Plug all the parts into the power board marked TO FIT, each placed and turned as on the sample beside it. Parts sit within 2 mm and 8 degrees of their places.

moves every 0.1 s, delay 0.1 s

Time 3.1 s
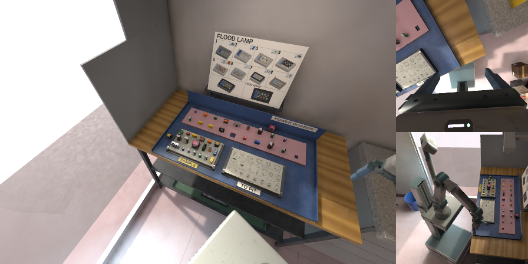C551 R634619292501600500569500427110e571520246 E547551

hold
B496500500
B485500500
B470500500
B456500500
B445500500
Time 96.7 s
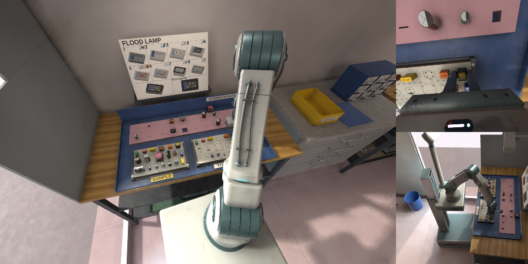C551 R548668385500600500597500523025e532538337 E482551

R499501498
hold
R500502499
R500504499
R500510499
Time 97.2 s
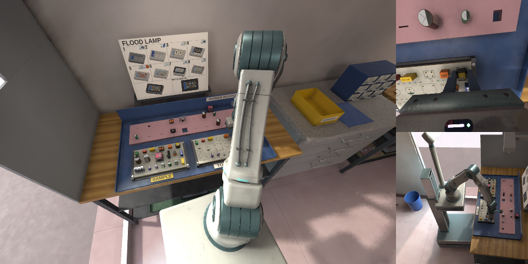C551 R548669385500600500597500523025e532538337 E482551

R500514499
R500514499
R500512499
R500506499
R500500499
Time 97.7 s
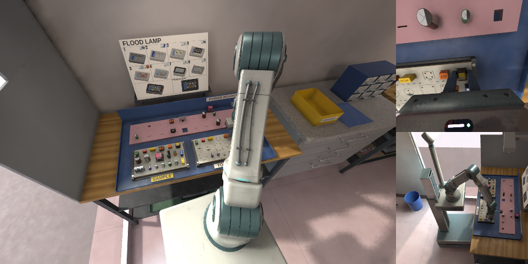C551 R548670386500600501597500523025e533539339 E482551

R500499499
hold
hold
R500499499500500500510
R500499499500500500506
hold
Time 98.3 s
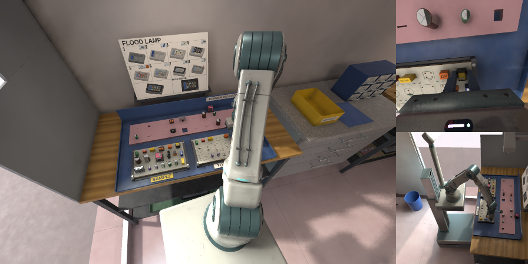C551 R548670385500600500597500523027e532539338 E482551

hold
R500497501
R500490500
R499483500
R497479501
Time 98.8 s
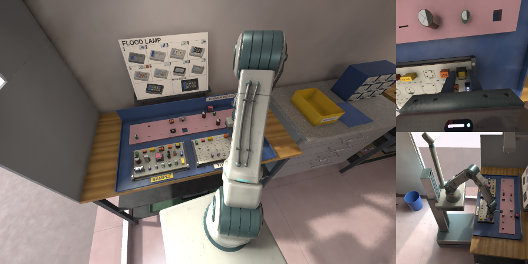C551 R548668385500600500597500523031e532538337 E482551

R488482504500500500506
R474489509
R458496514
R445499519
R437500521e464508508
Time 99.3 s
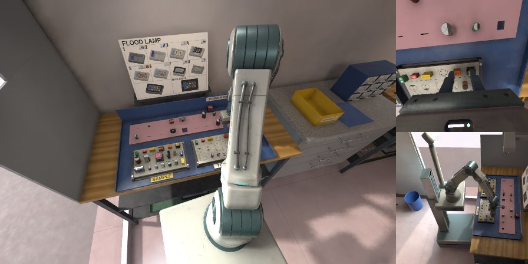C551 R538661388500600500597500523037e526535333 E482551

R434501521
R434501521
R435501521
R435500521
R434500521
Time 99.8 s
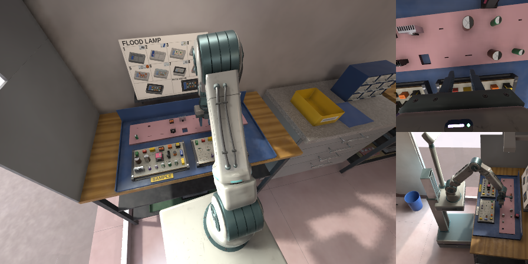C551 R505661398500600500597500522037e508540337 E482551

R435500521
R435500522
R438501521
R442501518500499500500
R456503514
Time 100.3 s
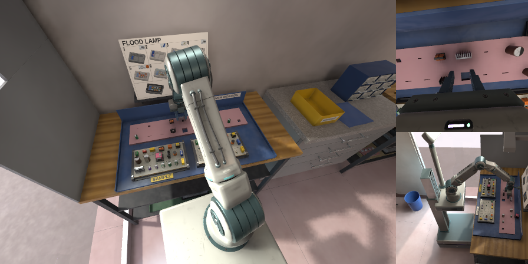C551 R469661410500600500597500522037e489553342 E482551

R473507509
R488511504
R496512501
R500510500
hold
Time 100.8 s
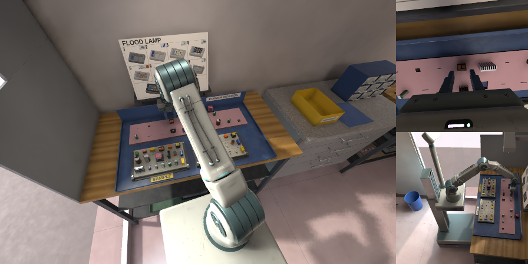C551 R459665413500600500597500523037e485558344 E482551

hold
R500500500
hold
hold
R500503501
R500508501500499500500
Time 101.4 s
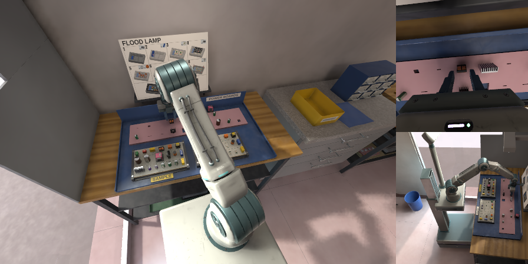C551 R459666413500600500597500523037e485559345 E482551

R500513501
R500514500
R500511500
R500508500
hold
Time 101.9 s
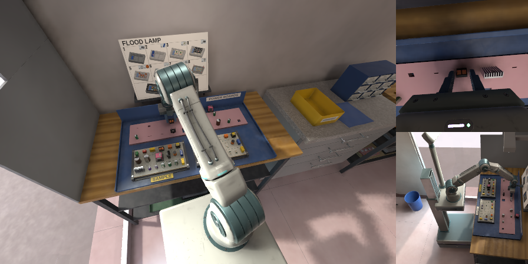C551 R459672413500600500597500524037e484562347 E482551

R500501500
hold
R500500500500500500463
hold
hold
hold
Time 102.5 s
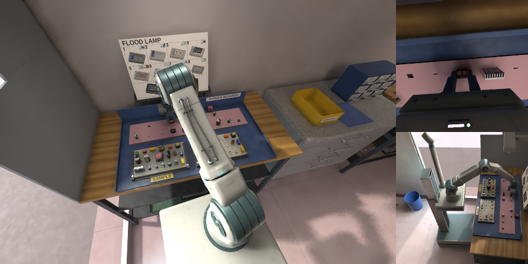C551 R459672413500600500597500524025e484563347 E482551

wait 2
R500493500
R501484499
R506474497
R515471493
R531474485
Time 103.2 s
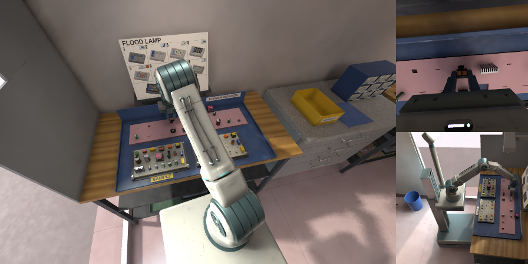C551 R460665413500600500597500524025e485559345 E482551

R546481477
R557489472
R561496470
R563500469
R563500469
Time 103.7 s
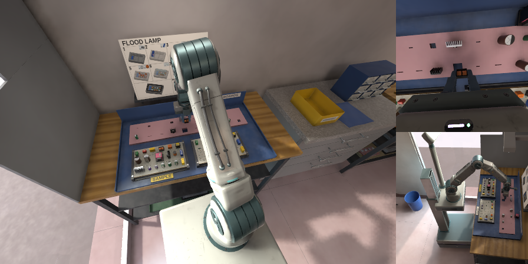C551 R486659400500600500597500524025e498543337 E482551

R563499469
R562499469499501500500
R559500470
R554500472
R541502479
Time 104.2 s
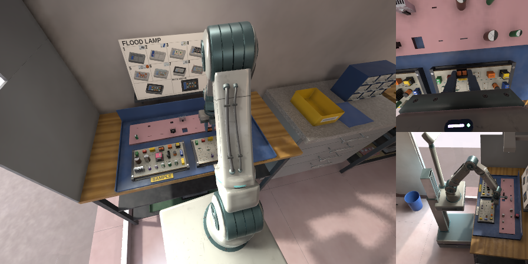C551 R517659385500600500597500523025e514533330 E482551

R526505487
R512512494
R504517498
R501518500
R501515500
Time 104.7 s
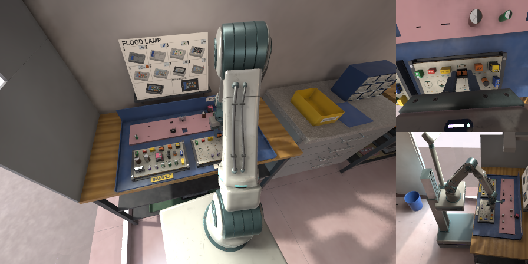C551 R527664380500600500597500524025e520533330 E482551

R501508500
hold
R499500500
hold
hold
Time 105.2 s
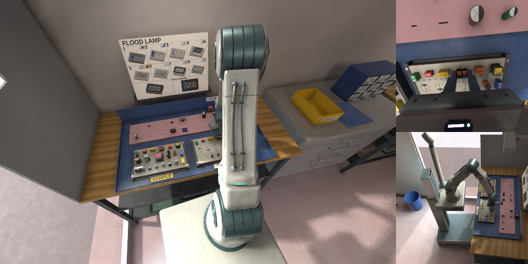C551 R527667380500600500597500523025e521535333 E482551

hold
R501500500
R501501501
R501504501
R500507500
R500512500
R500514500
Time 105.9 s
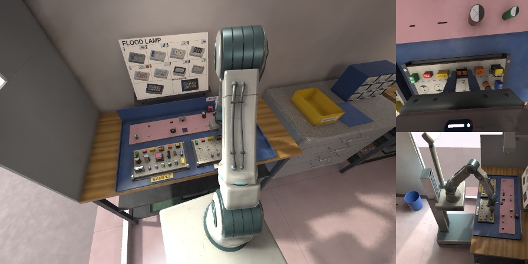C551 R527668380500600500597500523025e521536334 E482551

R500513500
R500511500500500500500
R500505500
R500499500
R500498500
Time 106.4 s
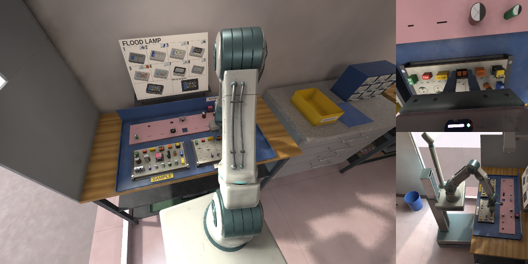C551 R527669380500600500597500523025e521536335 E482551

hold
hold
R500500500
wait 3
R500500500500500500510
R500500500500500500506
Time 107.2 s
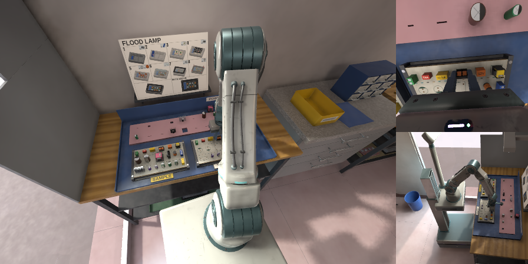C551 R527669380500600500597500523025e521536335 E482551

hold
hold
R500497500
R500491500
R501485500
R501480500
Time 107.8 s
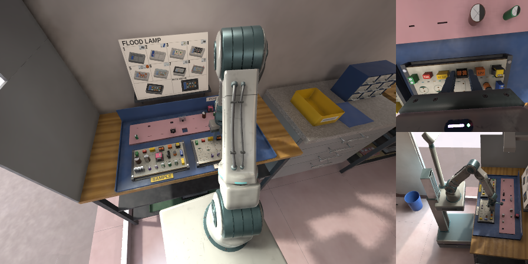C551 R527668380500600500597500523031e521535334 E482551

R503480505
R507486514
R515493526500500500496
R522498539
R527500548
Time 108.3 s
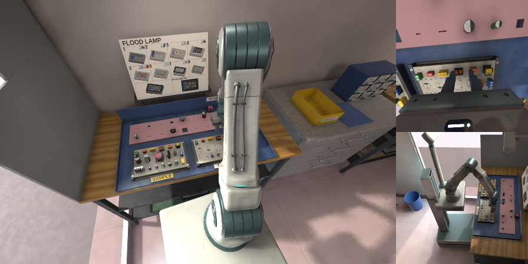C551 R530660386500600500597500523029e522533331 E482551

R530502552
R529504549
R523509541
R516513530
R509513516
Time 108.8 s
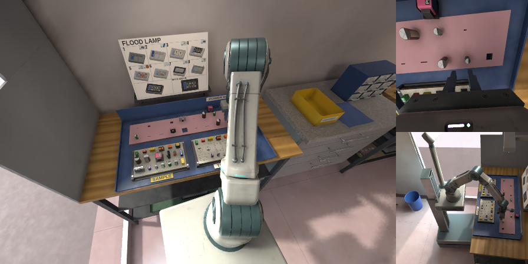C551 R544662410500600500597500523027e529546345 E482551

R504509506
R500504501
hold
hold
R500500500
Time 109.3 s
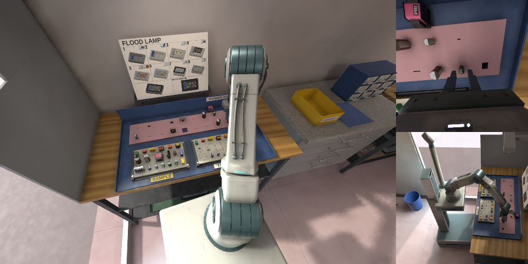C551 R546666414500600500597500523027e530550349 E482551

R500501500
R500505500
R500509500
R500513500
R500513500
R500511500
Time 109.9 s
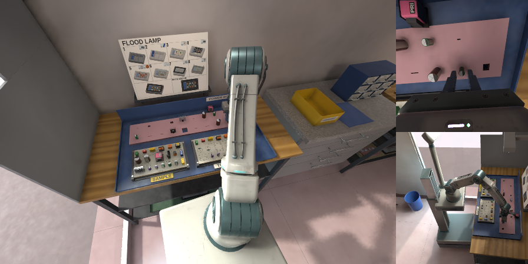C551 R546669414500600500597500523027e530552351 E482551

R500507500
hold
hold
R500500500500500500473
hold
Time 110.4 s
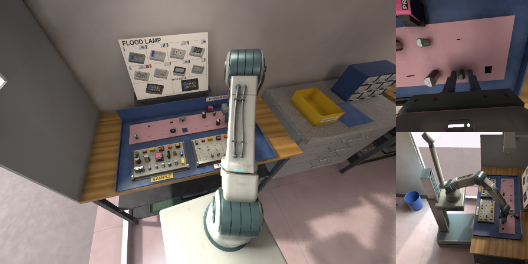C551 R546672414500600500597500523027e531554352 E482551

hold
hold
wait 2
R500493500
R500484499
R499474494500505500500
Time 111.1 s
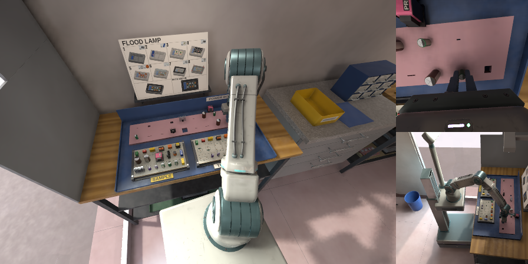C551 R546669414500600500597500523015e530552351 E482551

R497470485500511500500
R492472469500524500500
R489478453500537500500
R486487441499545500500
R486495436499549500500
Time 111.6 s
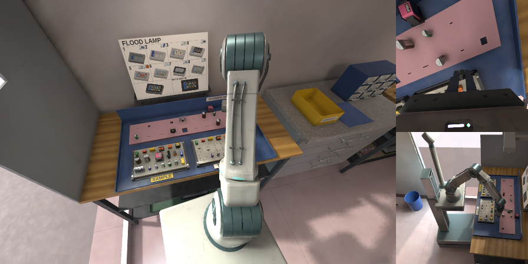C551 R543658399500600501599500484015e525541340 E482551

R485500435499550500500
R485500435499551500500
R486499437500549500500
R488500441500546499500
R491503454499535500500
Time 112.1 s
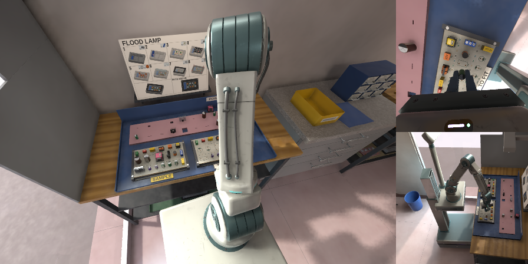C551 R535657367500600501551501414015e516528322 E482551

R494508470499523500500
R498514487499512500500
R499520496
R499519500
R499515500
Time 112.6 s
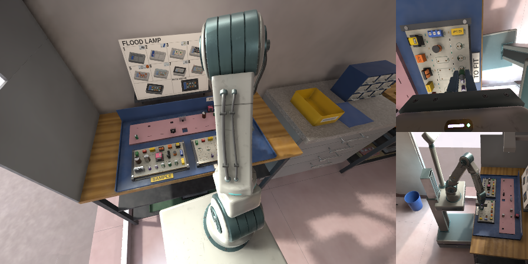C551 R533664356500600499523499403015e514527319 E482551

R499508500
hold
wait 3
R500500500
R499501500
R499504500
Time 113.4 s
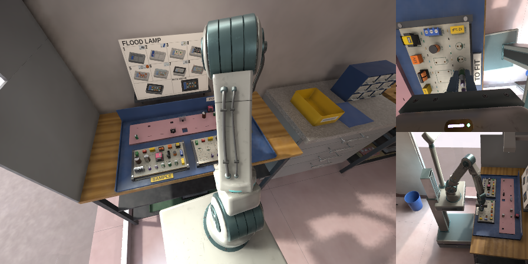C551 R533667356500600500523500403015e515529323 E482551

R500507500
R500509500
R500510500
hold
hold
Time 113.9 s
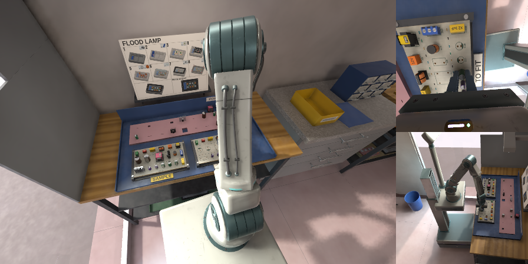C551 R533669356500600500523500403015e516530326 E482551

R500503500
R500499500
hold
hold
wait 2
R500498500500500500510
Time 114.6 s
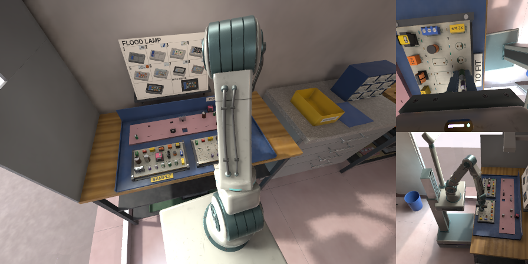C551 R533669356500600500523500403015e515530325 E482551

R500498500500500500506
hold
hold
R500497500
R500491500
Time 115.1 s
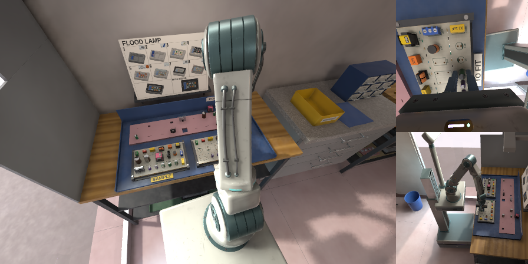C551 R533669356500600500523500403021e515530325 E482551

R500484500
R500479502501499500500
R499481511500494500506
R497488524500485500500
R496496541500475500500
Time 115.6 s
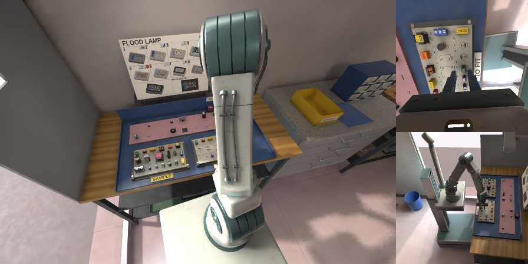C551 R532660359500600500529500404027e514526318 E482551

R495499555500466500500
R494500564500461500500
R493501568500459500500e500523535
R493501568500458501500e502526535
R493501567500458501500e506527534
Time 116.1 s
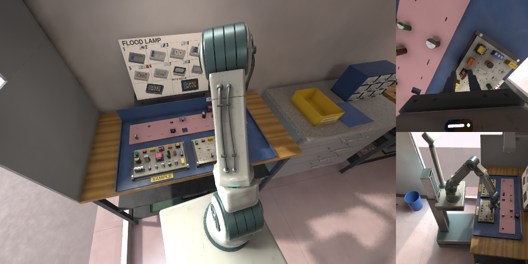C551 R529660388500600500580500440027e513534331 E482551

R493500567501459500500
R493500567501459500500
R494503562501462500500
R495507553500467501500
R497509538500477501500
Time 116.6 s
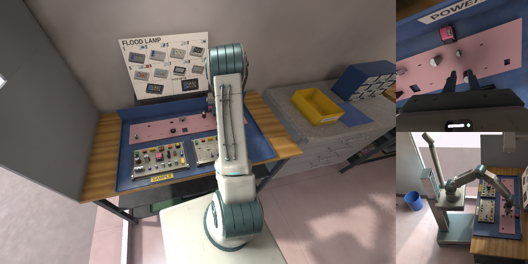C551 R526660421500600500600500507027e517550348 E482551

R498509520501488500500
R499506507501495500500
R499503502
hold
R500500500
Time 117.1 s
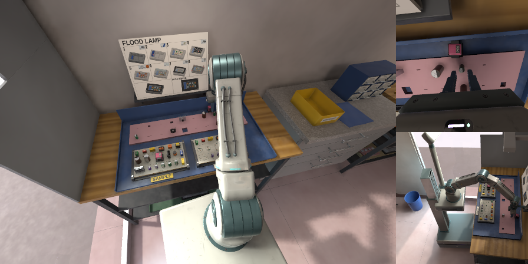C551 R525664429500600499597500524027e520558355 E482551

hold
hold
hold
R499500500
hold
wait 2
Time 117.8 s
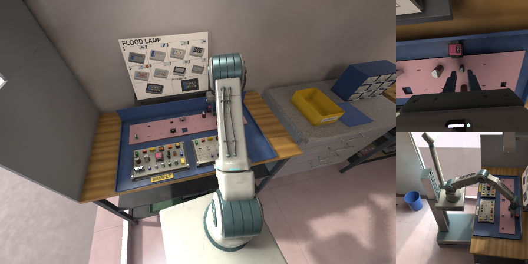C551 R525663429500600500597500523027e519558355 E482551

R501505500
R501510500
R501516500
R500518500
R500516500
R500511500
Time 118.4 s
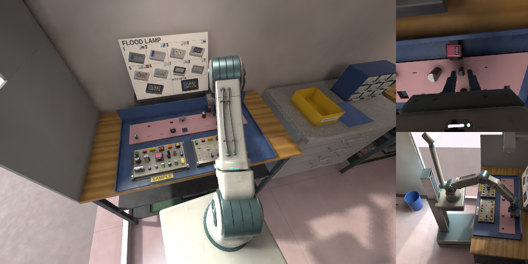C551 R525669429500600500597500523027e520561357 E482551

hold
R500501500
hold
R500500500500501500474
hold
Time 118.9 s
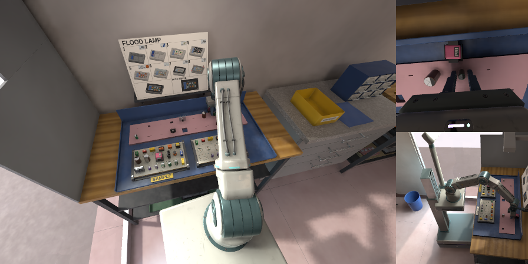C551 R525672429500600500597500523027e520563358 E482551

hold
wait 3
R500493500
R500484499500499500500
R501474493501495500500
R503470484500490500500
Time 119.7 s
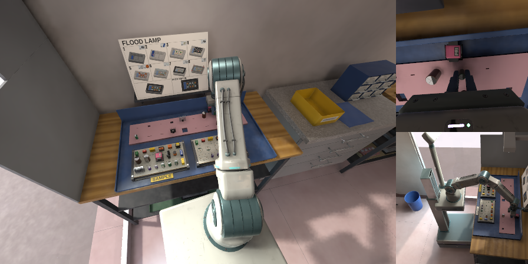C551 R525669429500600500597500523015e520561357 E482551

R508471466500479500500
R512478450499469500500
R514487438500461500500
R514495433500458500500
R514499431499457500500
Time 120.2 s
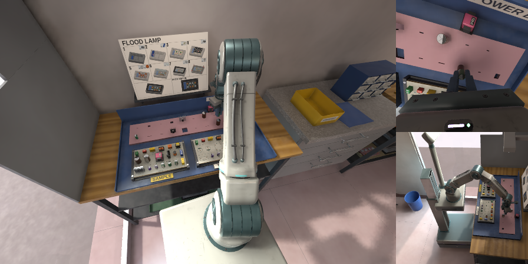C551 R529657410500600501580500561015e525543343 E482551

R514499431499457500500
R514500431499457501500
R514500432499457501500
R513500437499459500500
R511500445500464500500
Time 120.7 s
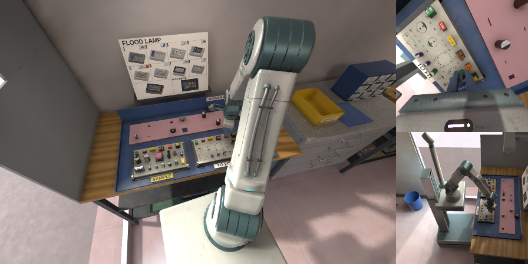C551 R537657375500600500515500599015e536529323 E482551

R507503462500476500500
R504508479500487500500
R502515492499494500500
R501520497
R501519500
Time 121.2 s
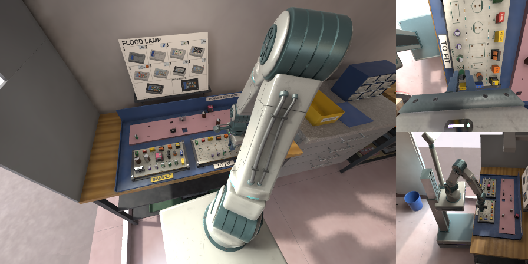C551 R540660358500600500477500597015e539525315 E482551

R501515500
R501508500
R500503500
hold
hold
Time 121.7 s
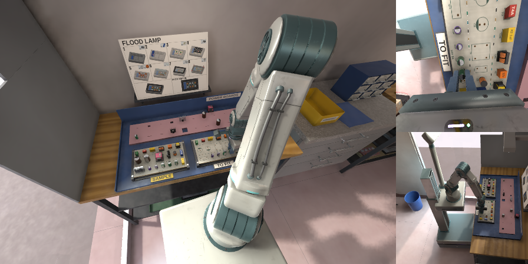C551 R540667358500600500477500597015e540528321 E482551

R501501500
R502502500
R502504501
R501506501
R500508500
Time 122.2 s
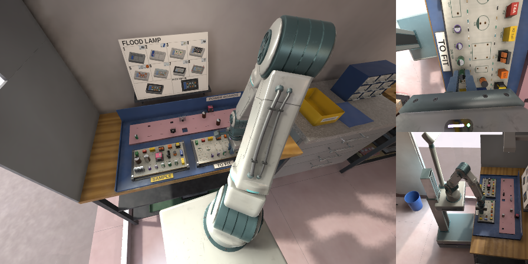C551 R541668358500600500477500597015e541529322 E482551

R500510500
R500510500
R500507500
R500503500
R500500500
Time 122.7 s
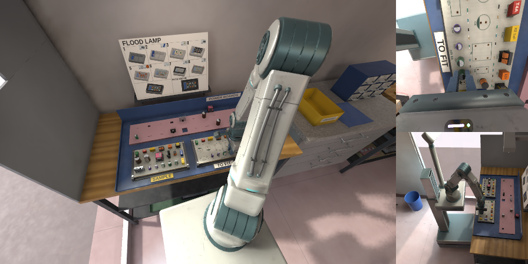C551 R541669358500600500477500597015e541530324 E482551

R500499500
hold
hold
R500499500500500500510
R500499500500500500506
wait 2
